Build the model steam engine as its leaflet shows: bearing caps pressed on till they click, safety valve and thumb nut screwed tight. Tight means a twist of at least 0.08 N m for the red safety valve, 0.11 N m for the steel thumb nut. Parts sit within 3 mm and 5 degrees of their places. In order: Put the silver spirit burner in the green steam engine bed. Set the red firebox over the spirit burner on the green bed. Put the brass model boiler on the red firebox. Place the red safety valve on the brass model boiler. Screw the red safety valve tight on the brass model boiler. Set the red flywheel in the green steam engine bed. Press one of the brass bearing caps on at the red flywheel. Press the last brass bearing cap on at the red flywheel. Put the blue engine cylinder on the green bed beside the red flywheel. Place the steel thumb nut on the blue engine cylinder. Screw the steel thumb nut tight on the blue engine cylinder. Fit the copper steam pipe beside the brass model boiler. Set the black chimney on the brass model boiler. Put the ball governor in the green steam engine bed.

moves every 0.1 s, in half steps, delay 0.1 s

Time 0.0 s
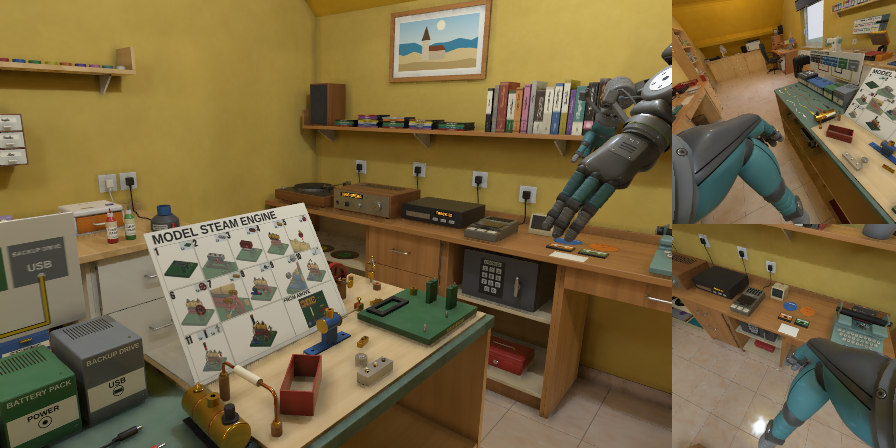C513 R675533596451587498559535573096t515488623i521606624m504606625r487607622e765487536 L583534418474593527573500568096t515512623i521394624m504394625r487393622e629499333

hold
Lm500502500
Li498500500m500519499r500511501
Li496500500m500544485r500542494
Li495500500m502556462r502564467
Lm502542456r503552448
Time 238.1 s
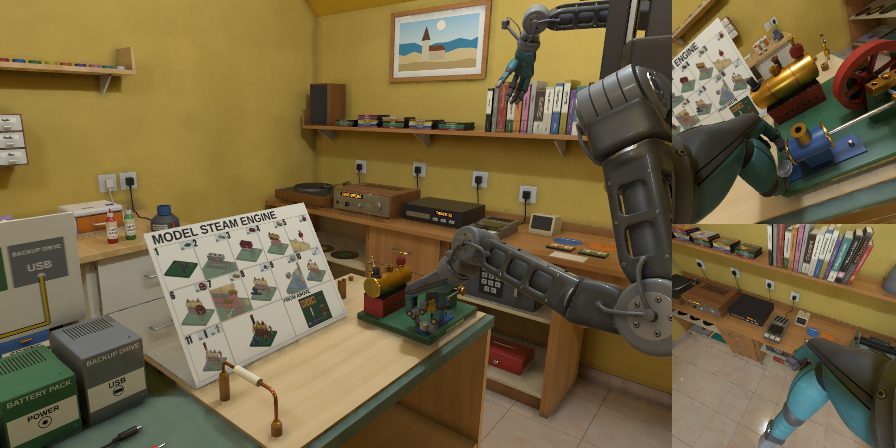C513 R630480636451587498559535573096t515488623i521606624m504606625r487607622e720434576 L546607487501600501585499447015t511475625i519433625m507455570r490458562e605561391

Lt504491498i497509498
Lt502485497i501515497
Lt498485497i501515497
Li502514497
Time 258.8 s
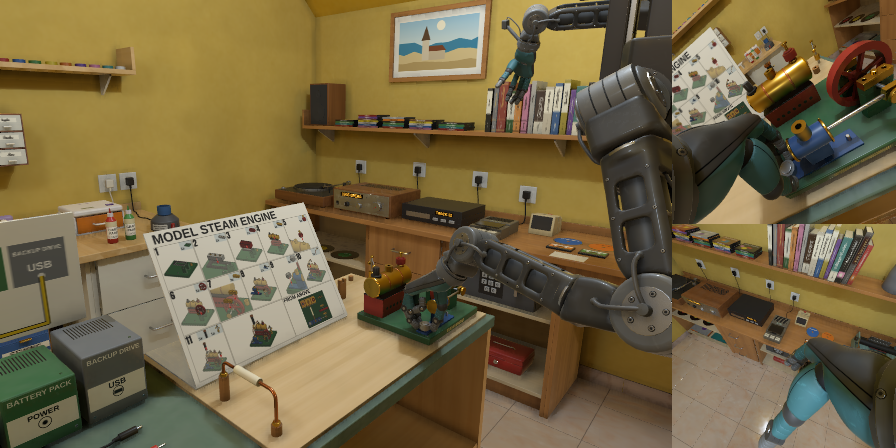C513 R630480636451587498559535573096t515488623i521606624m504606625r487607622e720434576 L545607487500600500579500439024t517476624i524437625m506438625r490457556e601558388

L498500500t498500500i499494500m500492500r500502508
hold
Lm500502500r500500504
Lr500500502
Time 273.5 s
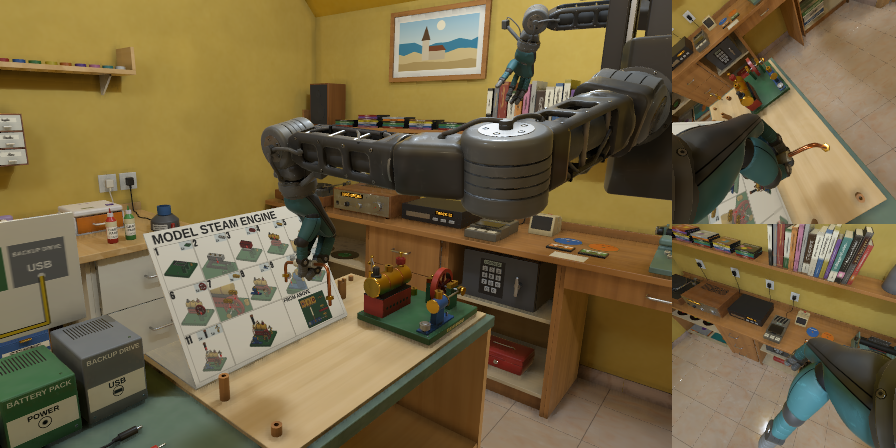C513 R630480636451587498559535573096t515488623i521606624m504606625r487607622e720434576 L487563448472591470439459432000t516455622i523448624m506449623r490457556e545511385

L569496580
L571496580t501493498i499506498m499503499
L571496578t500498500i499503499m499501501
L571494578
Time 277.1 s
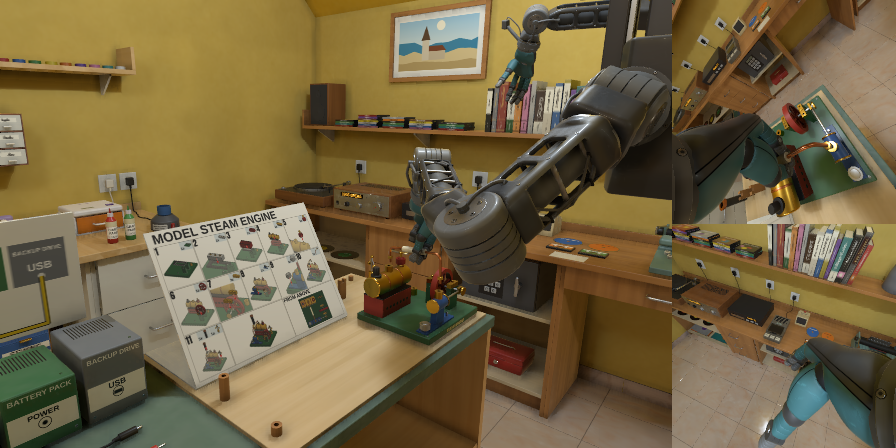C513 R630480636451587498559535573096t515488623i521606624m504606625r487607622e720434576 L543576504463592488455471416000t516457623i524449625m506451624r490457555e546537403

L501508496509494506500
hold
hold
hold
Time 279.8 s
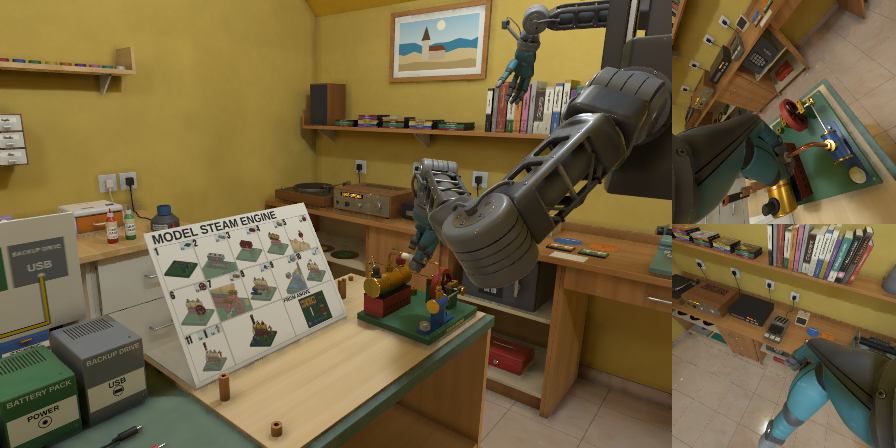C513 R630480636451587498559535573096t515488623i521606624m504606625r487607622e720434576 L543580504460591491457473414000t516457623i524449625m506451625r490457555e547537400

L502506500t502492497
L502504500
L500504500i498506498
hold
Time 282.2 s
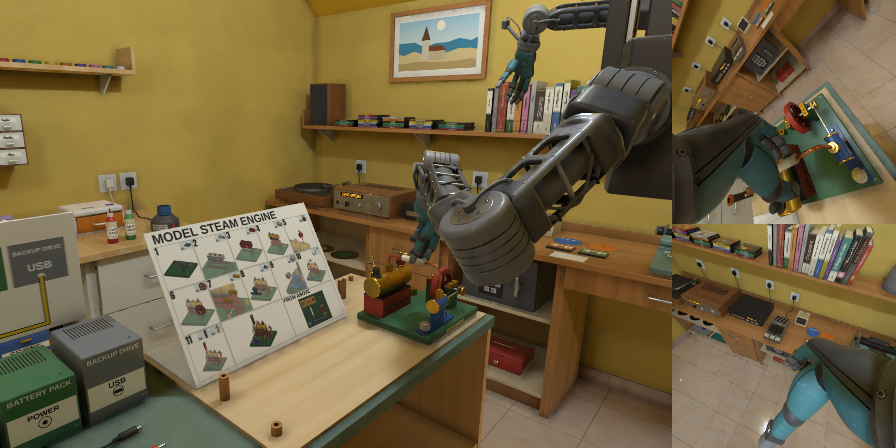C513 R630480636451587498559535573096t515488623i521606624m504606625r487607622e720434576 L544572505460591492457473414041t515481624i524425626m506425625r490460566e545535402

L488422508509486498500
L480444516513476495500
L476472519516472491500
L473490521518470492500
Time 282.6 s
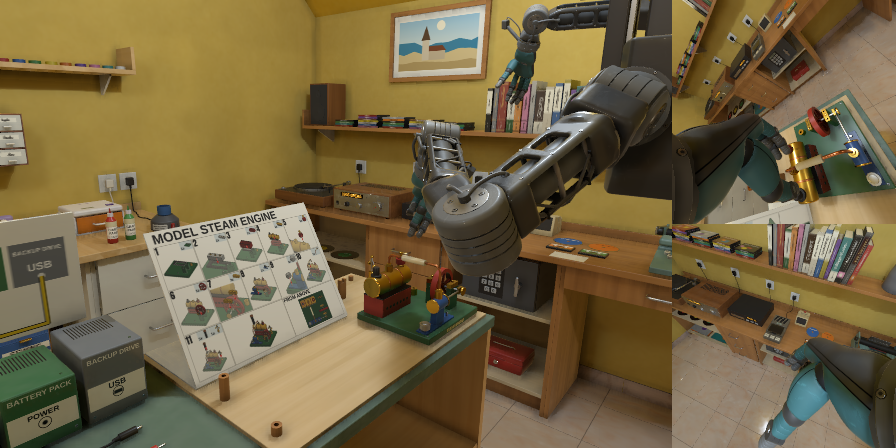C513 R630480636451587498559535573096t515488623i521606624m504606625r487607622e720434576 L541559508464593494469482407041t515481624i524425626m506425625r490460566e544534403

L472502519520468494500
L474502519520468494500
L473502521520470494500
L473502521518470493500
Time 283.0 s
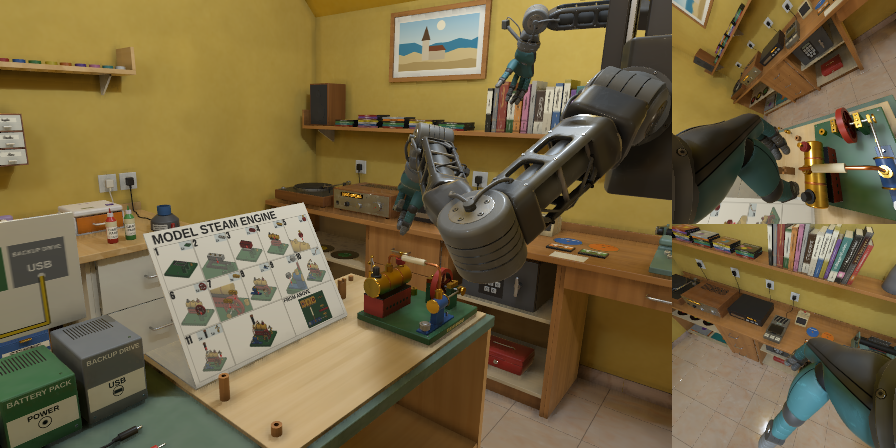C513 R630480636451587498559535573096t515488623i521606624m504606625r487607622e720434576 L535560512470595499491497400041t515481624i524425626m506425625r490460566e546537403

L474502519518468493500
L474500519520468494500
L474502519520470494500
L474502519518470493500
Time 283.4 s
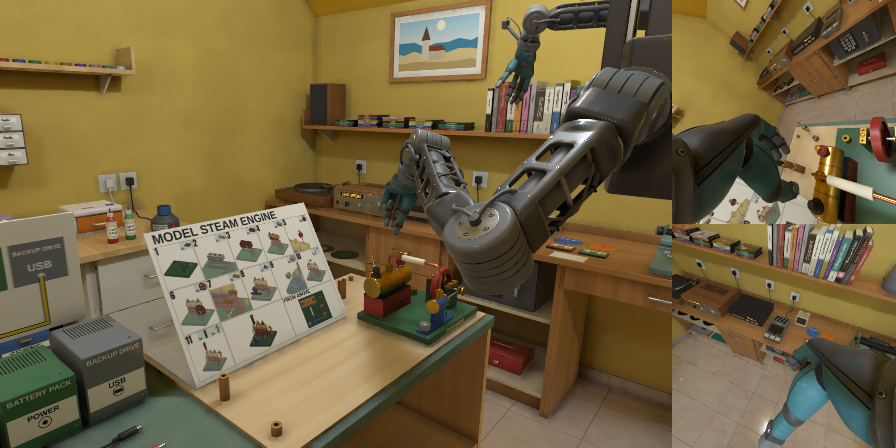C513 R630480636451587498559535573096t515488623i521606624m504606625r487607622e720434576 L530560517475597506514510402041t515481624i524425626m506425625r490460566e549541404

L476502519518470493500
L475500521520468494500
L474502519520468494500
L476502519518468493500
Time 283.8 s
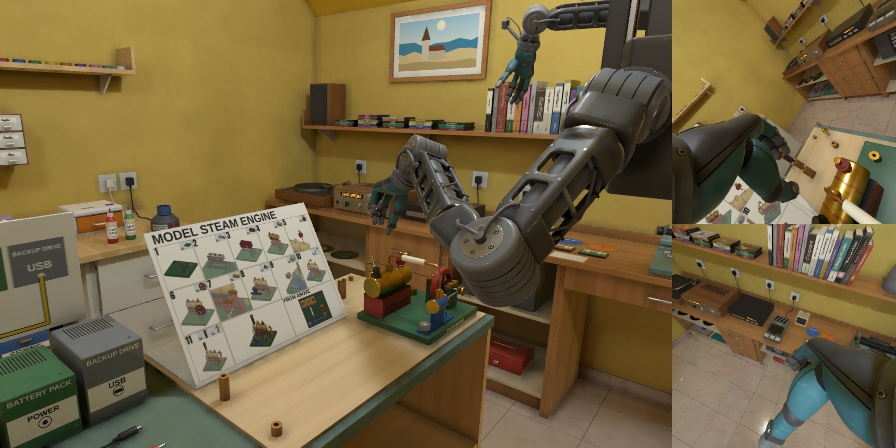C513 R630480636451587498559535573096t515488623i521606624m504606625r487607622e720434576 L524560521478597514537521410041t515481624i524425626m506425625r490460566e553548408

L476502519518470493500
L475502521520470494500
L476502519520468494500
L476502519518468493500
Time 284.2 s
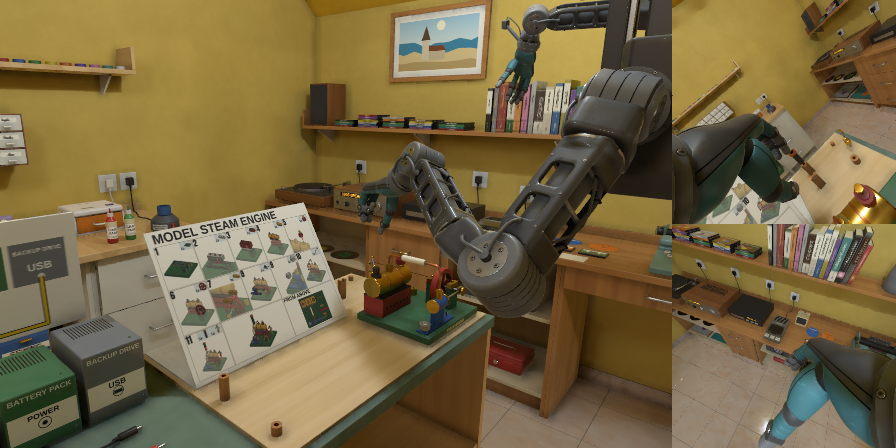C513 R630480636451587498559535573096t515488623i521606624m504606625r487607622e720434576 L519560526480595522558530424041t515481624i524425626m506425625r490460566e558555413

L476502519518470493500
L475502521518470493500
L475502521518468493500
L475502521520468494500
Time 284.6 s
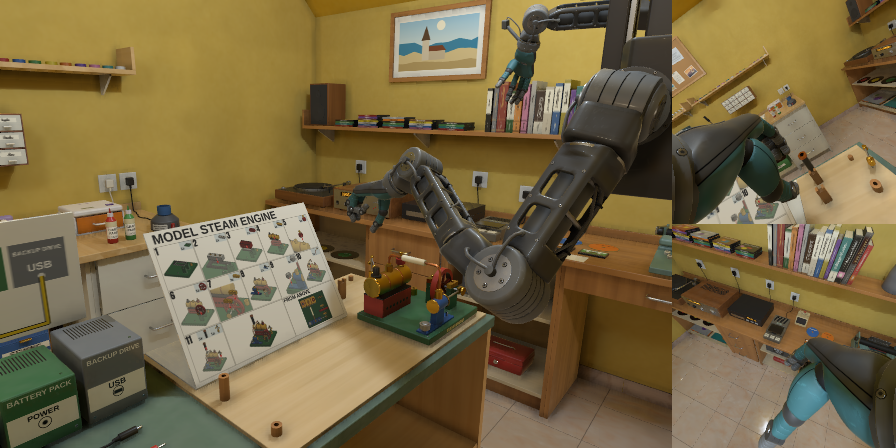C513 R630480636451587498559535573096t515488623i521606624m504606625r487607622e720434576 L514561531479593530575535444041t515481624i524425626m506425625r490460566e563561422

L476502519520470494500
L477502520518470493500
L477500522518468493500
L477500522518468493500
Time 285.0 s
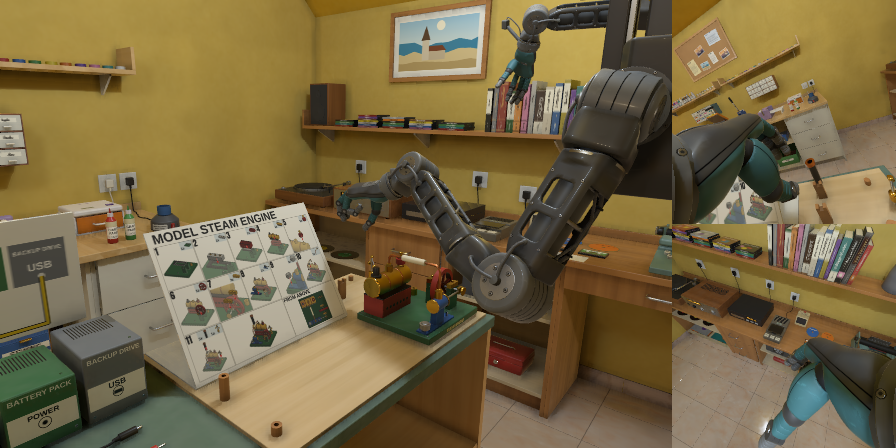C513 R630480636451587498559535573096t515488623i521606624m504606625r487607622e720434576 L508561535477590537587536468041t515481624i524425626m506425625r490460566e569566432

L476502519518468493500
L476504519518468493500
L477502522520470494500
L477502522520470494500e507500542
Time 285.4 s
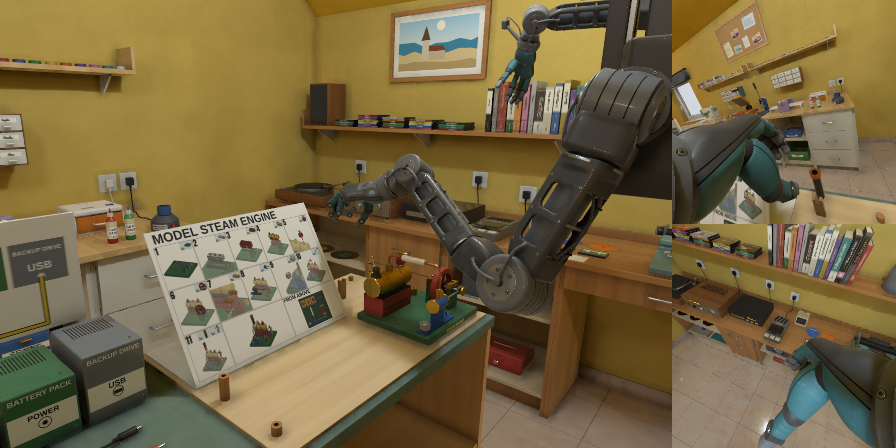C513 R630480636451587498559535573096t515488623i521606624m504606625r487607622e720434576 L503561540472586543594534493041t515481624i524425626m506425625r490460566e575568443

L477502520518468493500e491492535
L476502519518468493500e481488533
L475500521518468493500e481486533
L477502522518470493500e479484534
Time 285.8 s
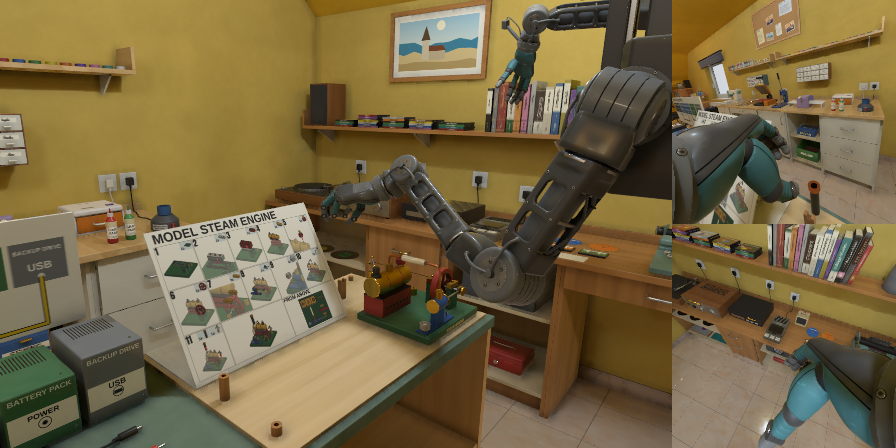C513 R630480636451587498559535573096t515488623i521606624m504606625r487607622e720434576 L498562545466581547594527520041t515481624i524425626m506425625r490460566e572566450

L477500522518470493500e479482534
L475502521518468493500e478480536
L475502521518468493500e476478538
L477502522520470492500e476476538
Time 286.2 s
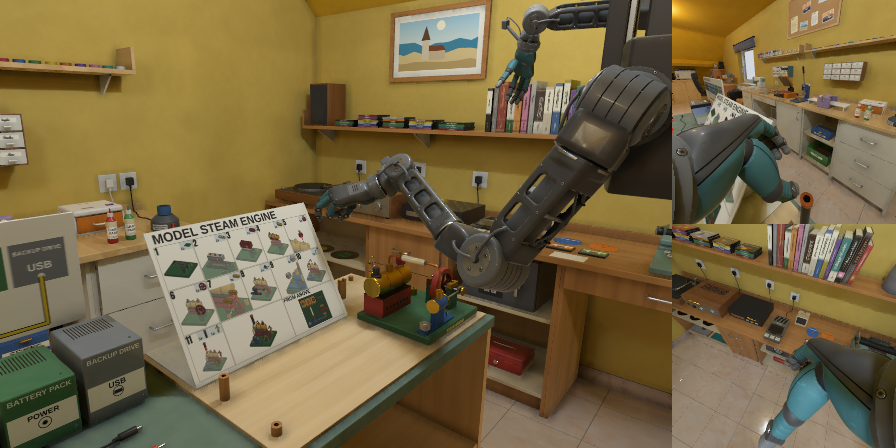C513 R630480636451587498559535573096t515488623i521606624m504606625r487607622e720434576 L492562549459577549588518544041t515481624i524425626m506425625r490460566e567562458

L477502522520470492500e478474538
L477508522518468493500e478472538
L477526522518468493500e477470534
L477546520518470493500e476470528
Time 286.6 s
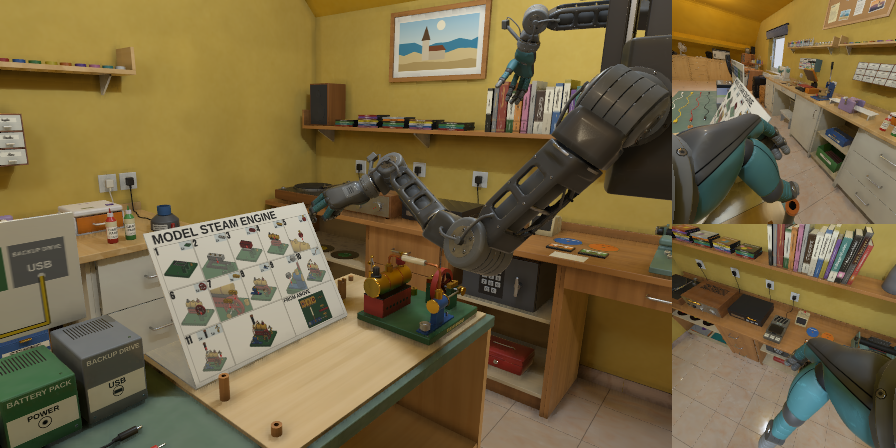C513 R630480636451587498559535573096t515488623i521606624m504606625r487607622e720434576 L487564554452572550576506565041t515481624i524425626m506425625r490460566e563556465

L481570514513478495500e478476516
L486590509509484496500e491488512
L493592503
L500580502
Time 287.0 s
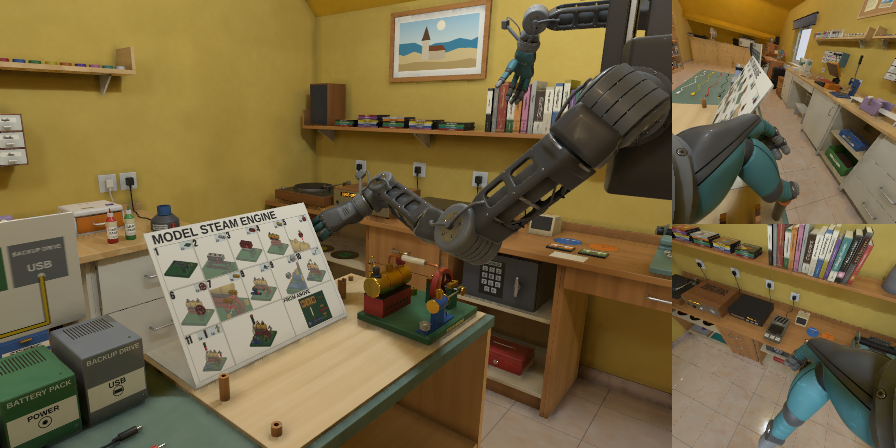C513 R630480636451587498559535573096t515488623i521606624m504606625r487607622e720434576 L484581557448570548567499574041t515481624i524425626m506425625r490460566e561553469

L500558500500500500500
L500538500
L500518500
hold
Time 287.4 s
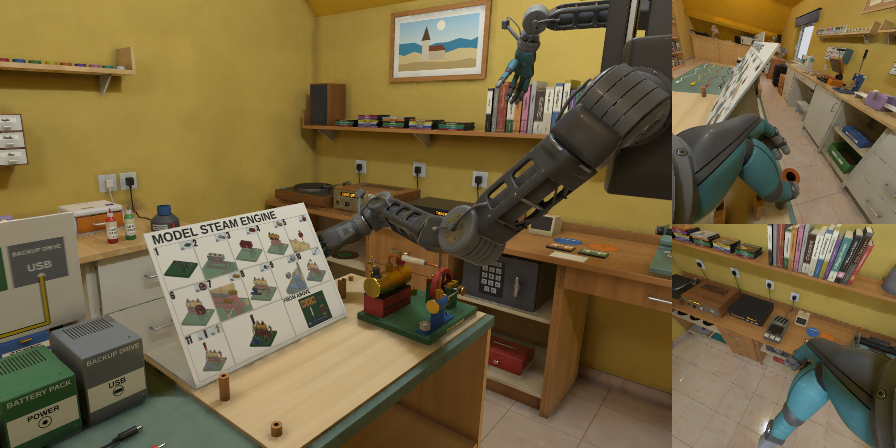C513 R630480636451587498559535573096t515488623i521606624m504606625r487607622e720434576 L484590557448570548567499574041t515481624i524425626m506425625r490460566e562554470

hold
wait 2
L497514504
L496530507
L496538509
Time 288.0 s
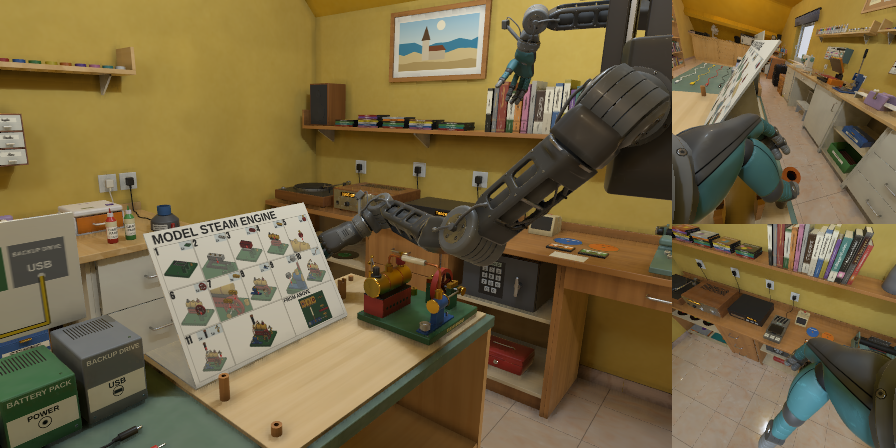C513 R630480636451587498559535573096t515488623i521606624m504606625r487607622e720434576 L483593557448570548567499574041t515481624i524425626m506425625r490460566e563553471

L494536509500500498500
L492532507
L495524505
L497512504
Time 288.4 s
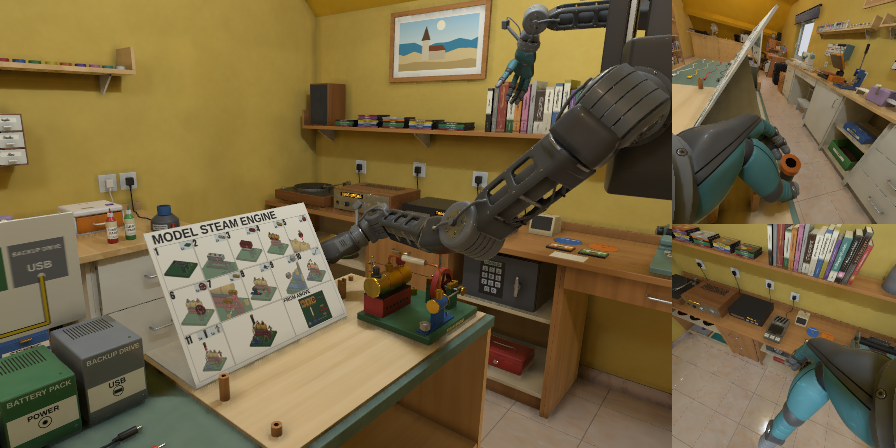C513 R630480636451587498559535573096t515488623i521606624m504606625r487607622e720434576 L482600559449571548567498574041t515481624i524425626m506425625r490460566e564552475

L498504500
hold
hold
Lt500495500i500506500m500505500
hold
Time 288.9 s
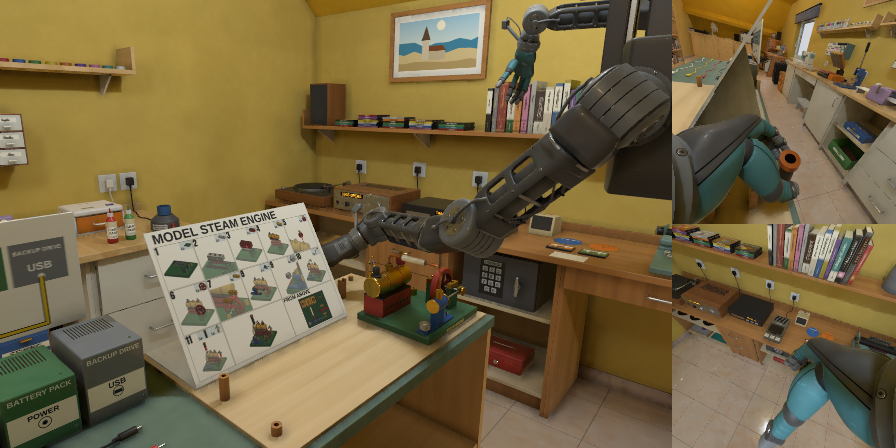C513 R630480636451587498559535573096t515488623i521606624m504606625r487607622e720434576 L482601559449571548567498574041t515481624i524425626m506425625r490460566e564551475

Lt500495500i500506500m500505500
Lt500496500i500506500m500505500
Lt500496500i500506500m500505500
Lt500496500i500506500m500505500
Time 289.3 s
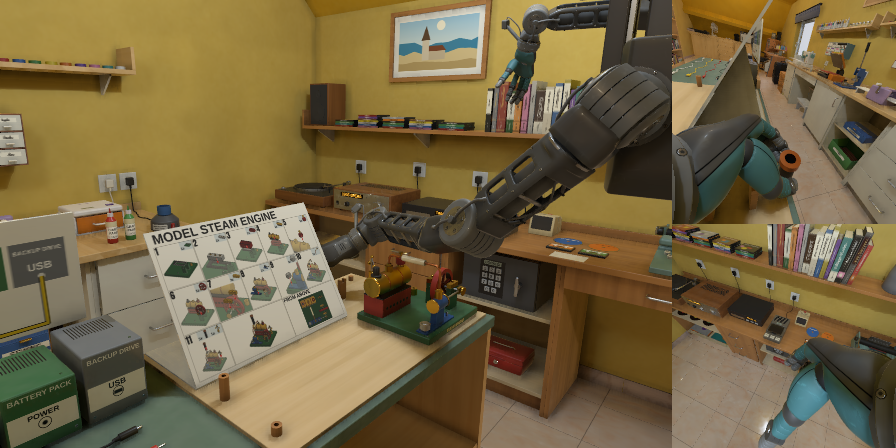C513 R630480636451587498559535573096t515488623i521606624m504606625r487607622e720434576 L482601559449571548567498574028t515475624i524433626m506432625r490460566e564551475

Lt500496500i500507500m500505500
Lt499495500i500507500m500505500
Lt499495500i500507500m500505500
Lt499500500i500501499m500506500
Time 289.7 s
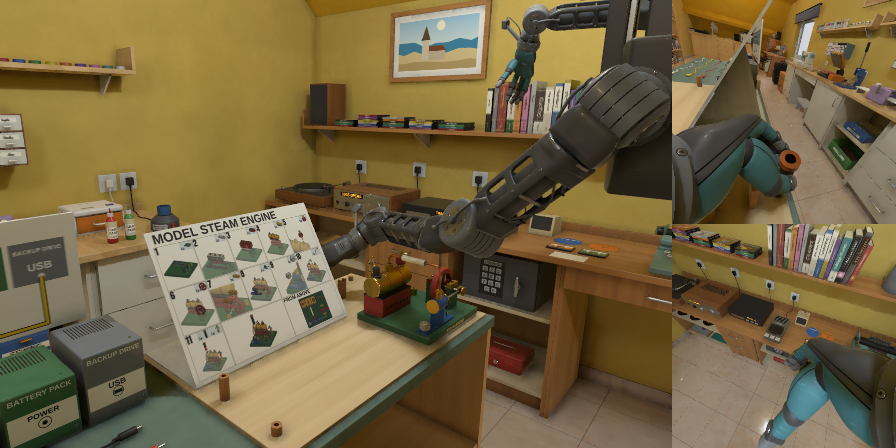C513 R630480636451587498559535573096t515488623i521606624m504606625r487607622e720434576 L482601559449571548567498574019t515472625i524439626m506438626r490460566e564551475

Lt500495498i499505498m500502499
Lt501486496i498508497m500504497r500500498
Lt502478493i498510497m499507496r500500497
Lt503477493i498511496m499509496
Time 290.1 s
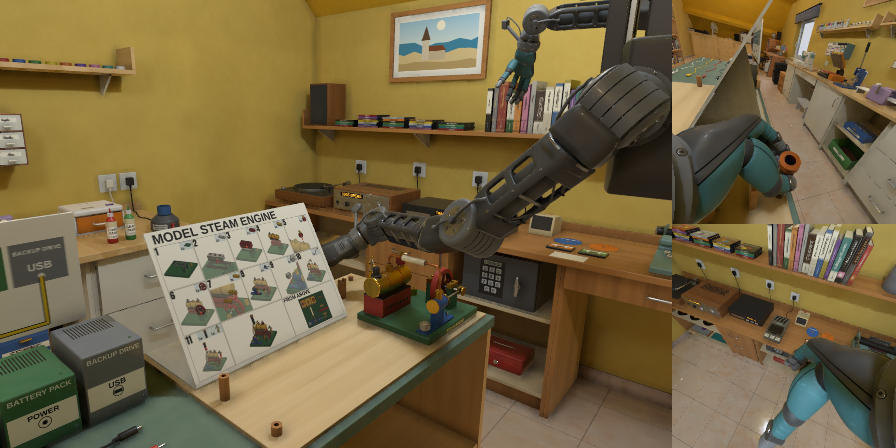C513 R630480636451587498559535573096t515488623i521606624m504606625r487607622e720434576 L482601559449571548567498574016t515472624i524442626m507439625r490460565e564551475

Lr500500497
L500486500r500500497
L500464500i498511496
L500438500r500500497
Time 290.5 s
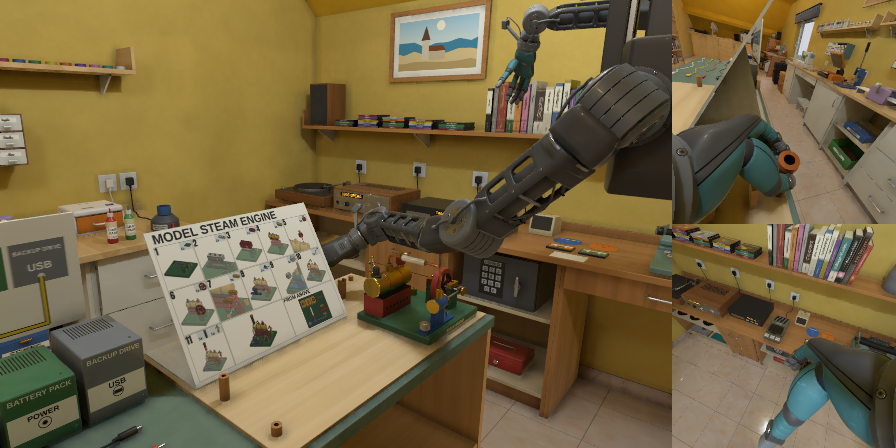C513 R630480636451587498559535573096t515488623i521606624m504606625r487607622e720434576 L482599559449571548567498574015t515471624i524442626m506439625r490460561e563552474

L500418502e483496484
L500404500500502500500
L503400495500504500500r500499498
L509402488500508500500
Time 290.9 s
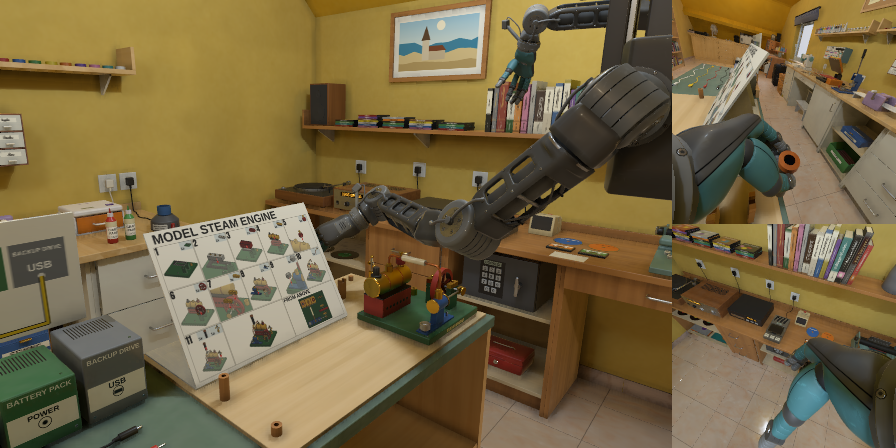C513 R630480636451587498559535573096t515488623i521606624m504606625r487607622e720434576 L482581559449571549568498573015t514471624i525442626m506439625r490460559e560551470

L512404482500510500500e474496466
L518406473500516500500r500499499e469498453
L524412464498522500500e473504441
L535426452498528500500e482512429
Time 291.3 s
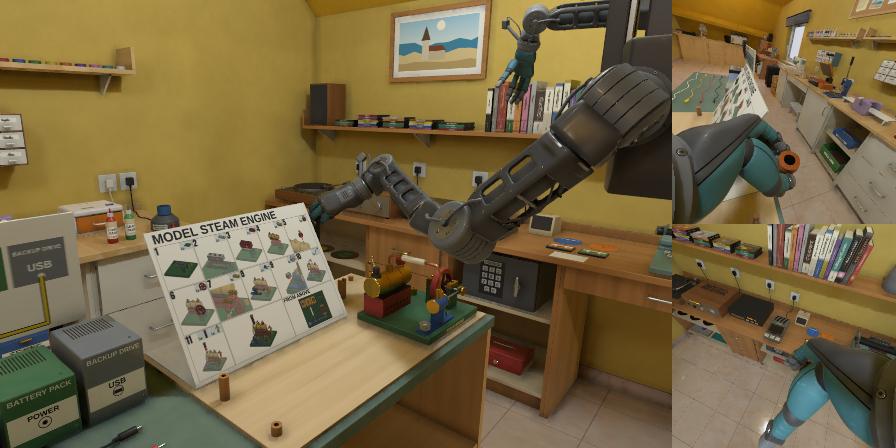C513 R630480636451587498559535573096t515488623i521606624m504606625r487607622e720434576 L486561554454571554575498566015t514471624i525442626m506439625r490458557e554552461

L538440445500532500500r500499499e487514416
L539456441500534498500e491512408
L541472441500536498500e495510405
L541482441500536498500e501506400
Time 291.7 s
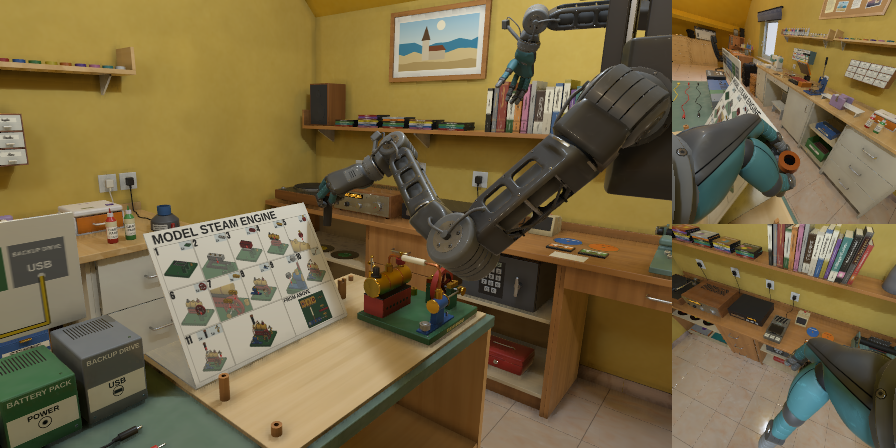C513 R630480636451587498559535573096t515488623i521606624m504606625r487607622e720434576 L494549543468571562588498547015t514471624i525442626m506439625r490457556e552554442

L541490439500536498500
L539492439500534500500
L539494439500534500500
L541494441500536498500
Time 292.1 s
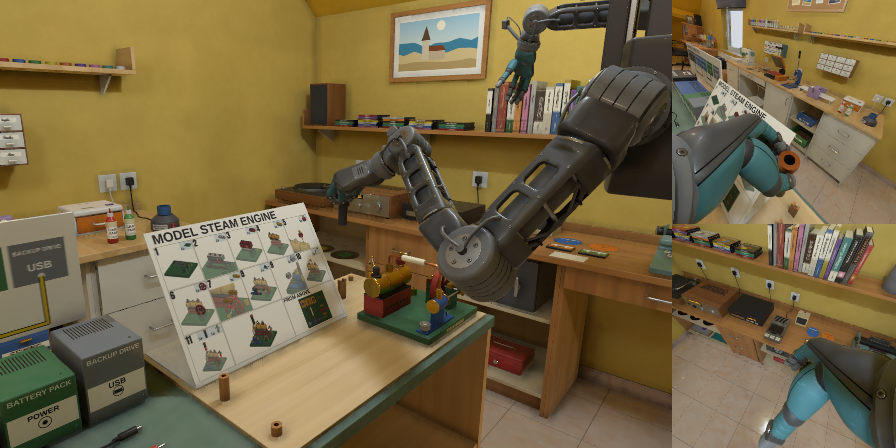C513 R630480636451587498559535573096t515488623i521606624m504606625r487607622e720434576 L504547530485571569597498523015t514471624i525442626m506439625r490457556e554554421

L541494441500536498500e510466392
L541496441500536498500
L539500441500536498500
L538518447500532500500
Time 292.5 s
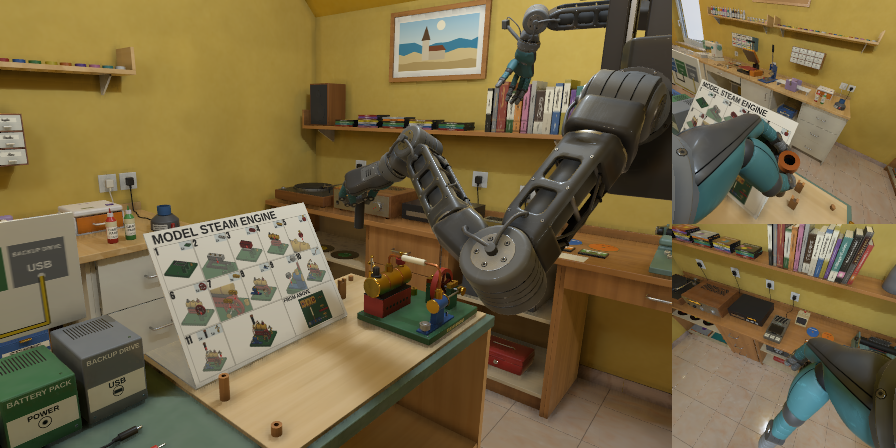C513 R630480636451587498559535573096t515488623i521606624m504606625r487607622e720434576 L513546517504571570600497497015t514471624i525442626m506439625r490457556e557545398

L534546454500528500500
L525568466500522498500
L512572480
L502562492
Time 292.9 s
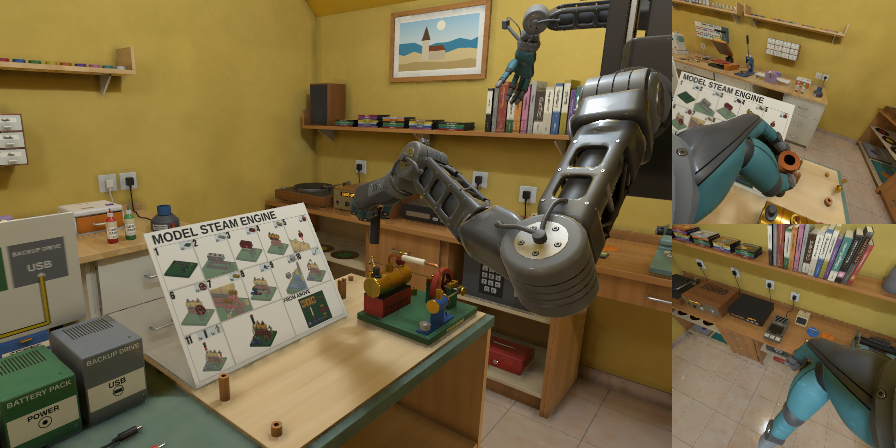C513 R630480636451587498559535573096t515488623i521606624m504606625r487607622e720434576 L520556509517571568598497478015t514471624i525442626m506439625r490457556e565541385

L500546500
L500526500
hold
Lt504478493i497511496
